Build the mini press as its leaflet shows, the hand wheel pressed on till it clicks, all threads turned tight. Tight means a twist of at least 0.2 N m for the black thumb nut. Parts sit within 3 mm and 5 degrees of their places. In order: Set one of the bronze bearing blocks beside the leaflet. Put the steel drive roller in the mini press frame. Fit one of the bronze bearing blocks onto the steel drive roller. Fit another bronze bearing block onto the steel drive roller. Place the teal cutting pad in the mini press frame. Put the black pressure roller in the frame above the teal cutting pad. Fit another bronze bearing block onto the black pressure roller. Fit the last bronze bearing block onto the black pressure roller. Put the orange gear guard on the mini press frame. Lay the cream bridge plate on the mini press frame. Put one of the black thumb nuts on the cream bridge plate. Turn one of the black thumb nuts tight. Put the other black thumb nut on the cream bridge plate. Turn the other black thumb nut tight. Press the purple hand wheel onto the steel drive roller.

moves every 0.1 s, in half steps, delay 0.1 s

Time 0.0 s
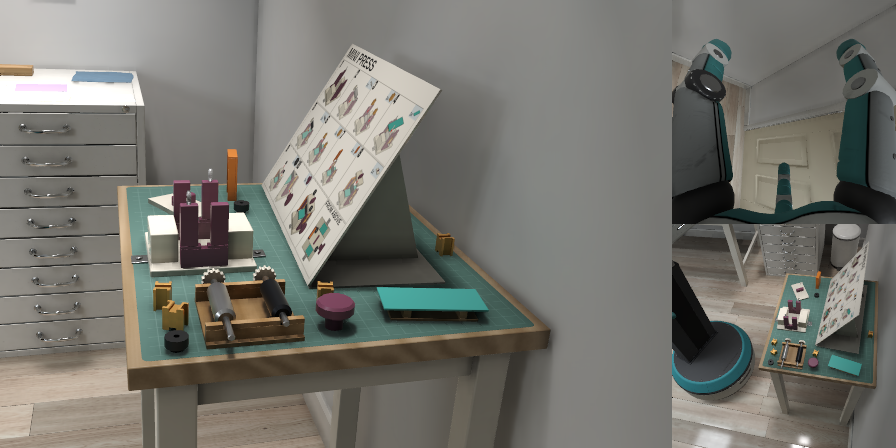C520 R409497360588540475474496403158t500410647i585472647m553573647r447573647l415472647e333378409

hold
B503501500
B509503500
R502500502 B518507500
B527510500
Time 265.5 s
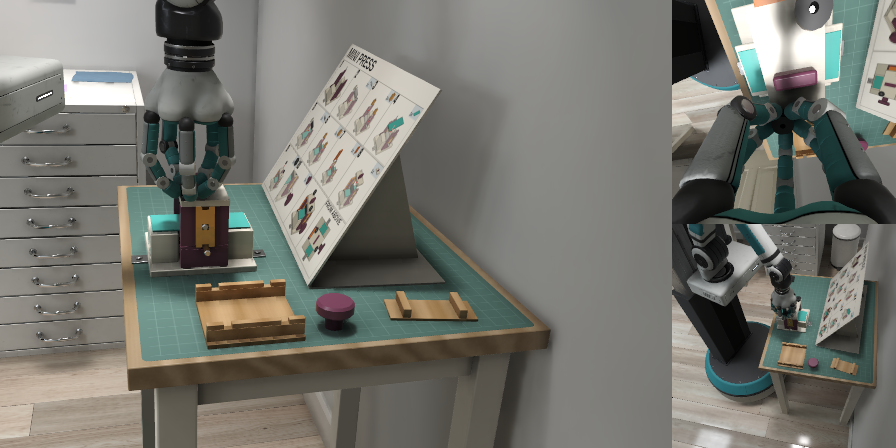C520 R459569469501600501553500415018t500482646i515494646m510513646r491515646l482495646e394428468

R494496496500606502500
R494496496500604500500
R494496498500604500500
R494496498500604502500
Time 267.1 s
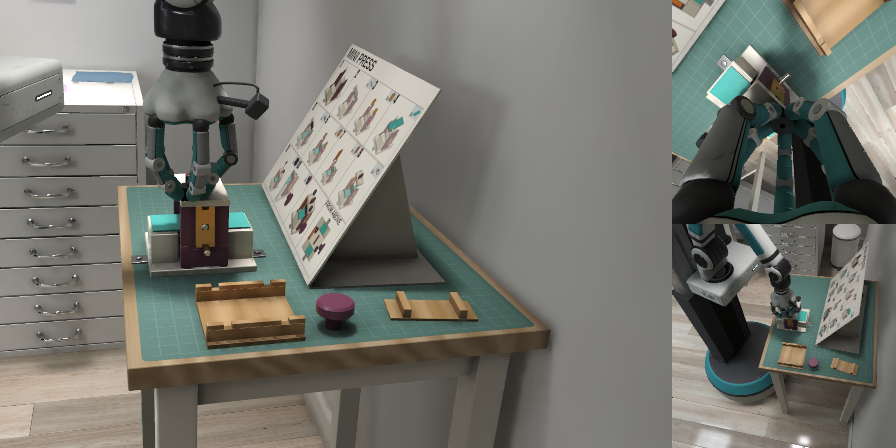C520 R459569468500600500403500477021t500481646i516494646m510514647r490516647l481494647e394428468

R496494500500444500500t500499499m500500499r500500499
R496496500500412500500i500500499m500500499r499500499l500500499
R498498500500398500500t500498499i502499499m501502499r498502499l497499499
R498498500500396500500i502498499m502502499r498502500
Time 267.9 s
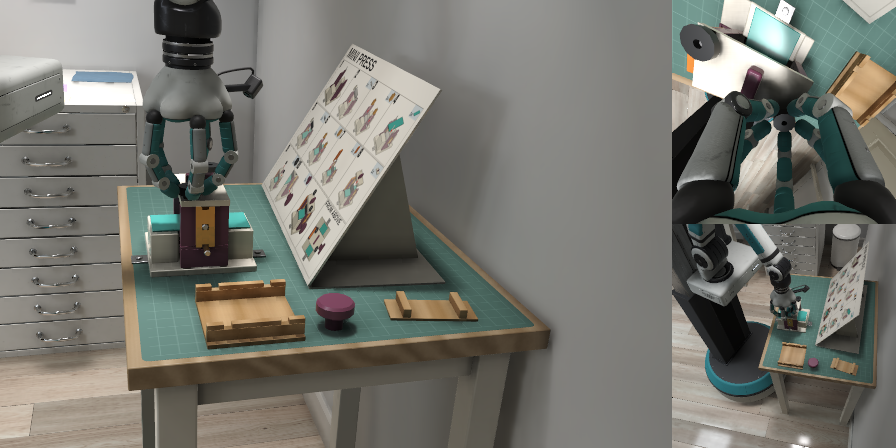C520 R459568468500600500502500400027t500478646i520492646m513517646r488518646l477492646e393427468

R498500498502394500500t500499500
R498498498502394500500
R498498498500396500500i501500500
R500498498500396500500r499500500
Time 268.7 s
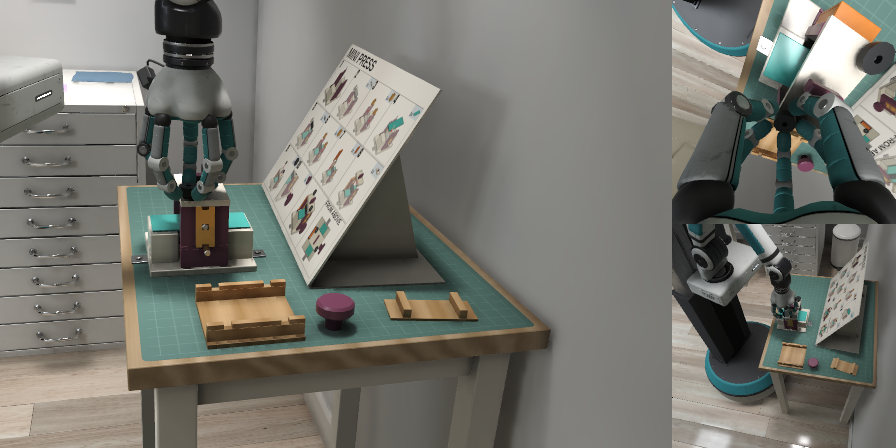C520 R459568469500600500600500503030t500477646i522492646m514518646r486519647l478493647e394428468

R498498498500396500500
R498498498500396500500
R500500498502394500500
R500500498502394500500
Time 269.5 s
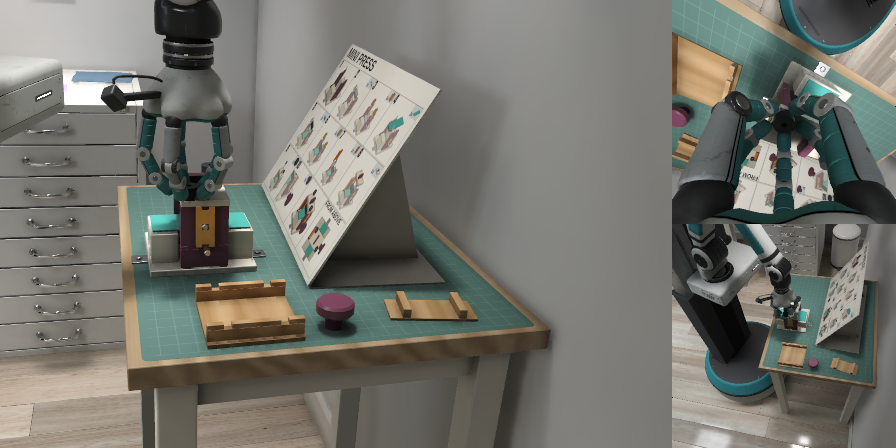C520 R459568469500600500496500600030t500477646i522492646m514518646r486519647l478493647e393428468

R498498498500394500500
R500500498500394500500
R498500498500396500500
R498498498500396500500
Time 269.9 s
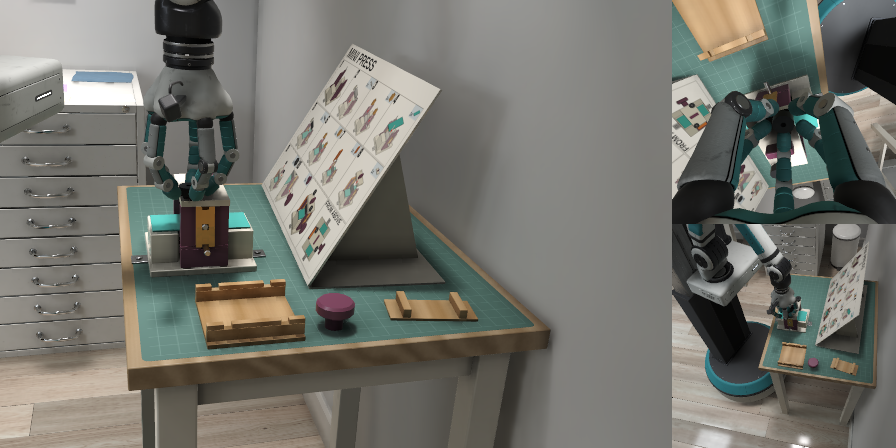C520 R459568468500600500426500568030t500477646i522492646m514518646r486519647l478493647e394428468

R498498500500396498500
R498498500502422498500
R498500498500464500500
hold
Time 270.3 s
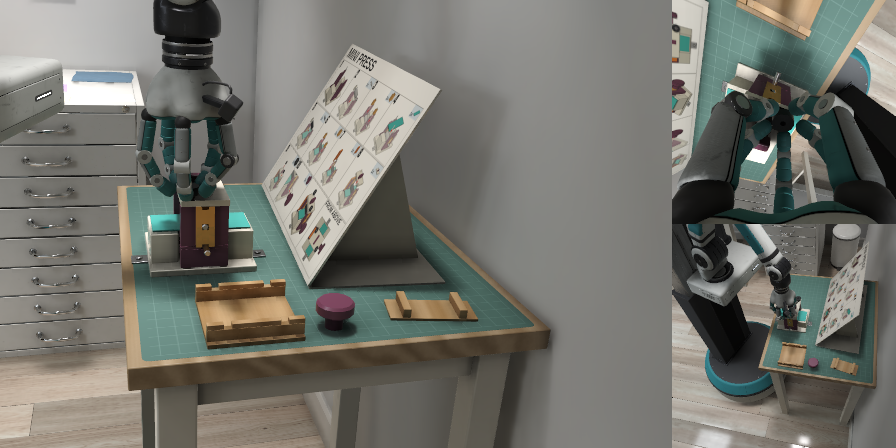C520 R459568468500600500402500519030t500477646i522492646m514518646r486519647l478493647e393427468

hold
hold
R498500498502502500500t500503500i497502500m498497500r502497500l504502500
R498502498502506500500t500504500i496502500m497496500r503496500l505502500
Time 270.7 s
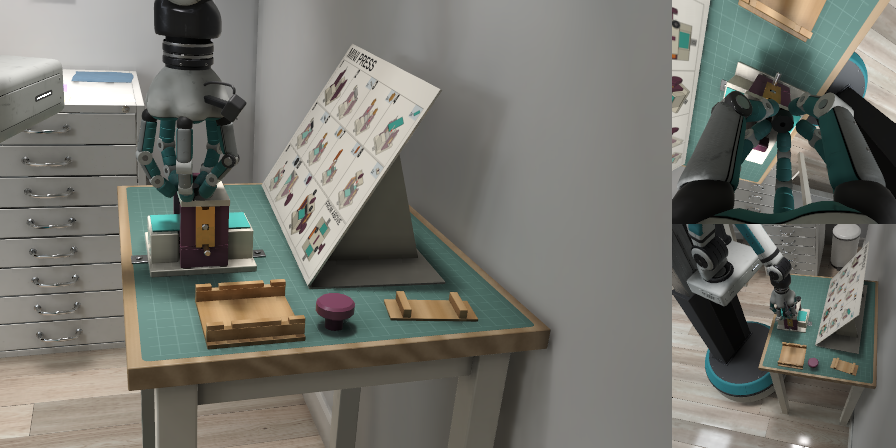C520 R459569468500600500402500519029t500477646i521493646m513518647r487518647l478493647e394428468

R500502498500512500500t500504500l505502500
R498500500500522500500t500500501i496502500m497496500r503496500l501500499
R498500500500554500500t500499500i496502500m499500500r500499500
R498500498500586500500i498501500
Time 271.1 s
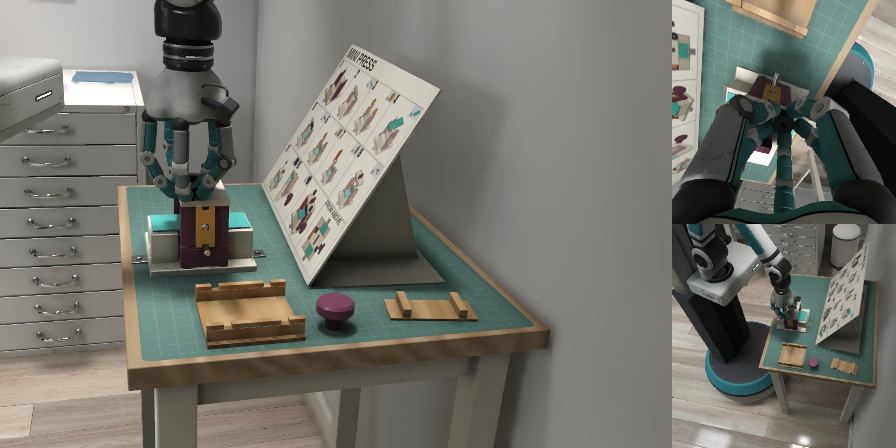C520 R459569469500600500409500541023t500479647i518494647m511515647r489516647l480494647e394428468

R498500498500602500500t500507497i494502496m495494496r504493496l509503496
R500498498500604500500t500512494i486505491m490487491r509486491l517505492
R500498498500604500500t500516492i481507487m487482487r513481486l523507487
R500498498500606500500
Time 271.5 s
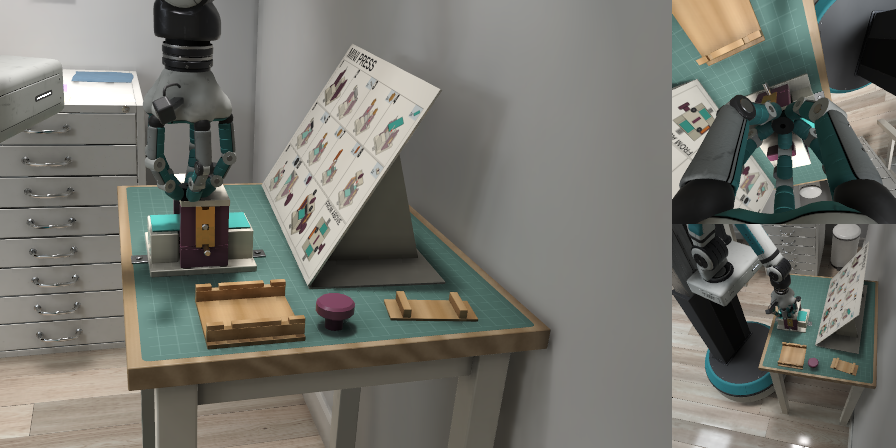C520 R459569469500600500463500593019t500482646i515494646m510514646r491516646l482495646e394428468

R500498498500606500500t500513493r511480487
R498498498500606500500r510480487l521505487
R498496498500604500500i482508488
R498496496500604500500r509480487
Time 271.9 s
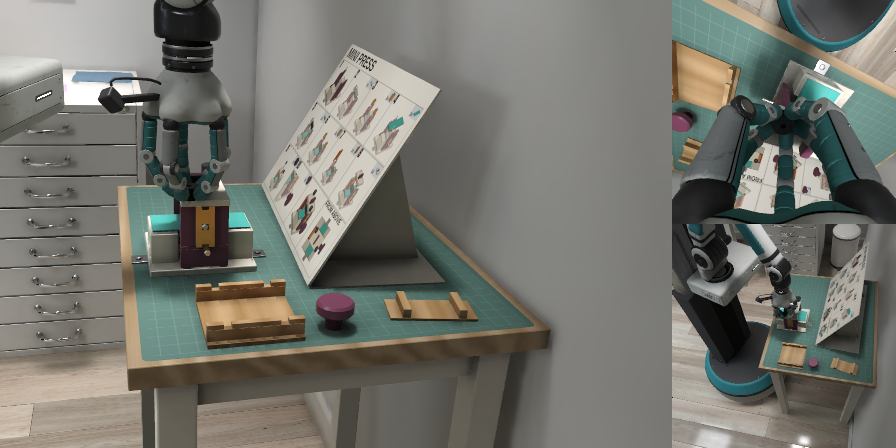C520 R459569469500600500540500592019t500483645i515494645m510513646r492516646l482496646e394428468

R498498496500606500500
R498496496500606500500l521504487
R498496496500604500500
R498498496502604500500
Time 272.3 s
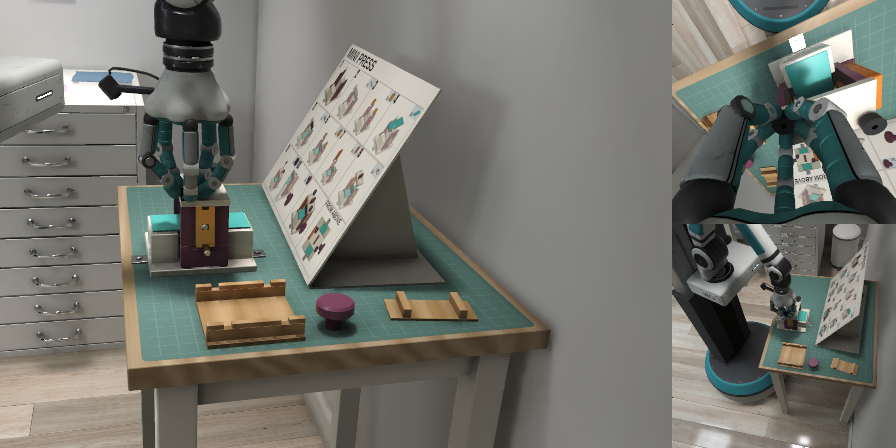C520 R459569469500600500593500536019t500483645i515494645m510513646r492516646l483496646e394428468

R498496496502606500500i483509488m487484487r508479487
R498496496500606502500
R496496496500604502500
R496496496500604500500
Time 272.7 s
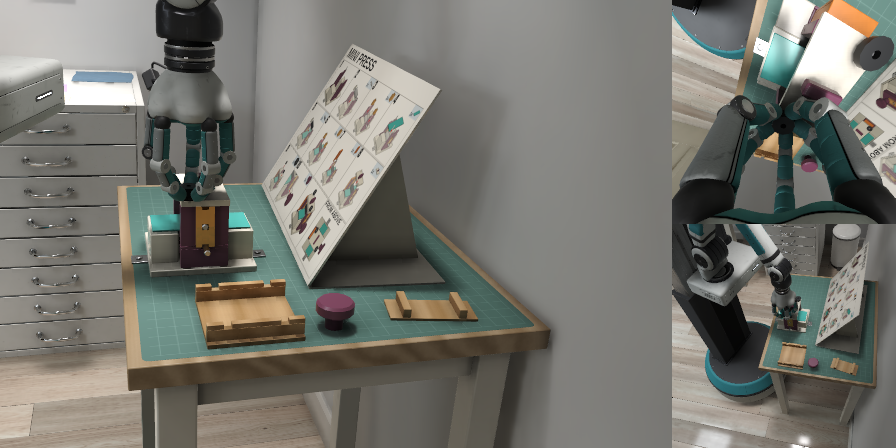C520 R459569469500600500591500459019t500482646i516494646m510513646r491515646l483495646e394428468

R496496496500606500500
R496496496500606500500
R496496496500606500500
R494496496500604500500
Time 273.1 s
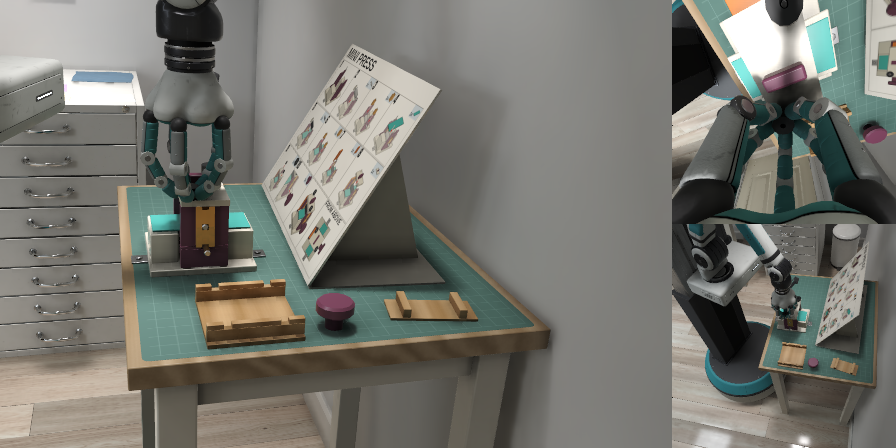C520 R459569469500600500535500406019t500482646i516494646m510513646r491515646l483495646e394428468

R494496498500604500500
R496496498500606500500i483510489m487484488r508480488l521505488
R496496498500606500500
R496496498500604500500
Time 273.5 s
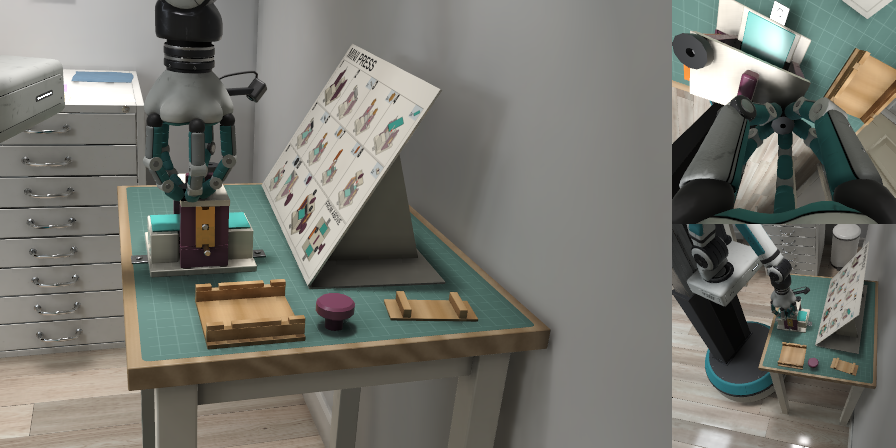C520 R459569468500600500458500409019t500482646i516494646m509513646r491515646l483495646e394428468

R496496498500604500500
R496496498500606500500l522505487
R496496500500606500500
R496496500500578500500
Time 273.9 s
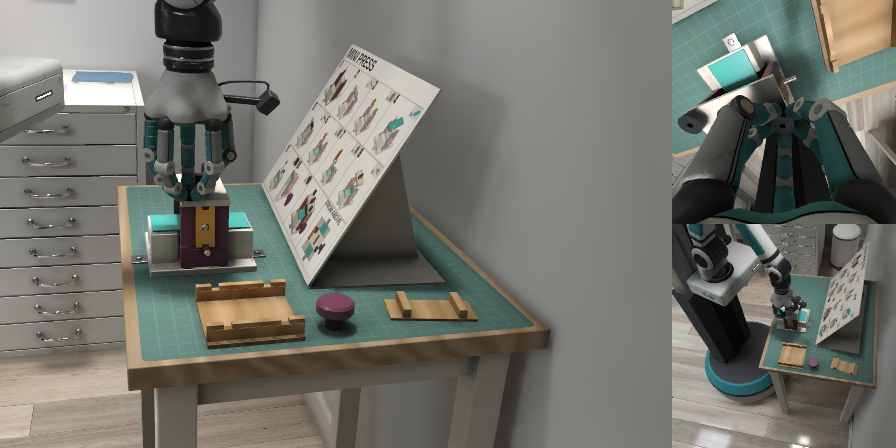C520 R459569468500600500406500466019t500482646i516495646m509513646r490515646l482494646e394428468

R496496500500534500500
R498496500500508500500
hold
Rt501513493i484508490m489485489r509482488l521506487
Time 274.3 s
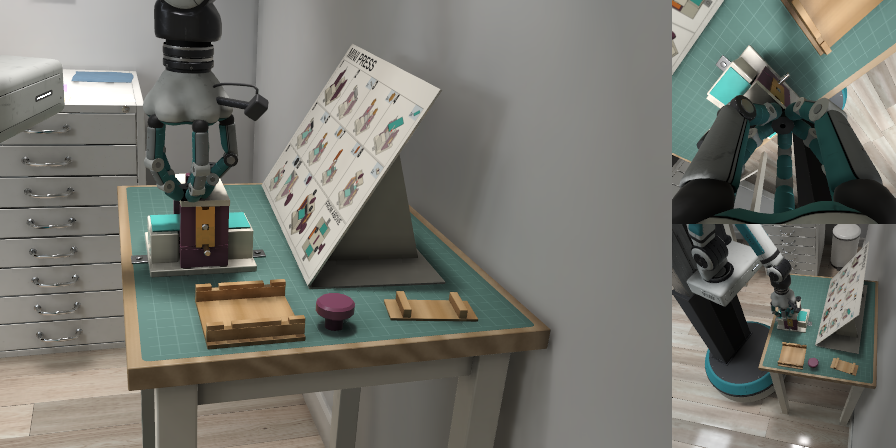C520 R459569468500600500402500481019t500482646i516495646m509514646r490515646l482494646e394428468

R498496500500498500500t500506497i492504496m495492495r504490495l511503495
R498498500500496500500t500499500i499500500m500499500r500499500l501500500
R498496500500490500500i501500500m500501500r500501500l499500500
R498494500500484500500r500501500
R498494500500460500500t500500499i501500499m500500499r499500499l499500499
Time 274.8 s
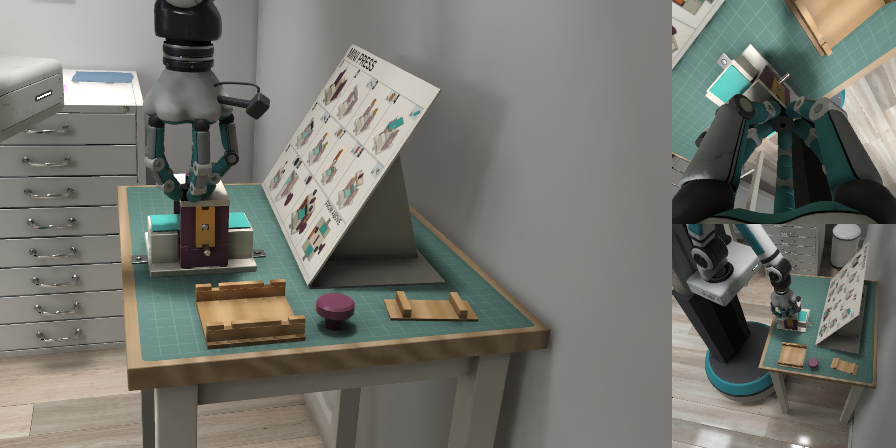C520 R459569468500600500403500474023t500480646i518494647m510515647r490517647l481494647e394428468

R498496498500424500500t500499499i501500499m501500499r499501499l499500499
R498498498500402500500t500498499i502499499m502501499r498502499l497499499
R498498498500396500500t500498500m502501499l497499500
R498498500500396500500l498500500
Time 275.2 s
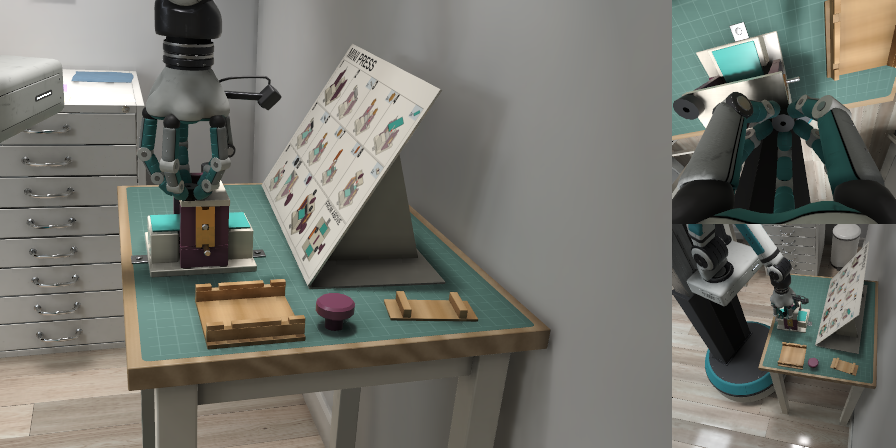C520 R459568468500600500439500421026t500478646i520494646m511516646r488518646l479493646e394428468

R498498500502394500500t500500501m500501500
R498498498502394500500i502499501m501502501r499501501
R498500498500396500500
R498500498500396500500
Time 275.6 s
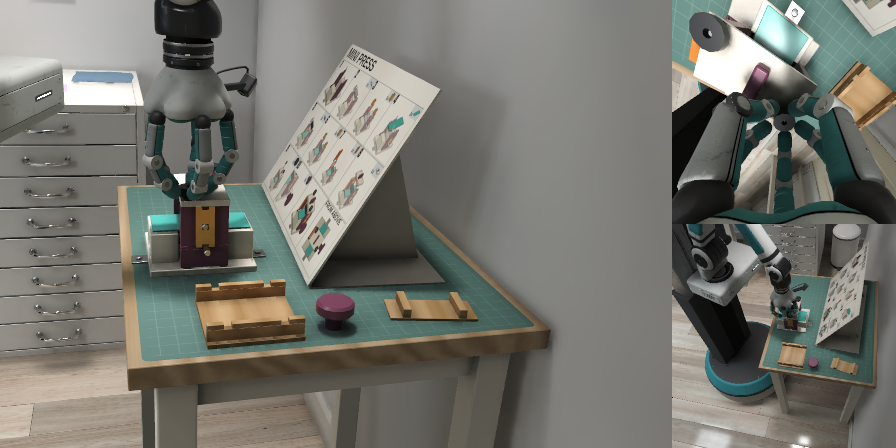C520 R459568469500600500514500401029t500478646i521493646m512518646r487519646l478493646e393428468

R498498498500394500500t500499500i501500500m501501500
R500498498500394500500r499500500
R500500498500396500500
R498500498502396500500
